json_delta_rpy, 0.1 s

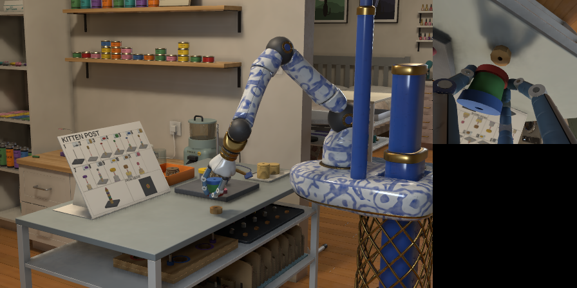R 365 385 78, 45 -1 -89, 3 100 0, 39, tips 0 -60 149, 9 6 147, -9 7 147. Base. Camera -749 2000 620, 55 -81 -19, -83 -56 0

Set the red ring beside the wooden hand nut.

{"arm": {"position": {"x": 0.7, "y": -0.1, "z": -0.1}, "rotation": {"roll": -0.2, "pitch": 0.0, "yaw": -0.2}, "grip": 0.17}}
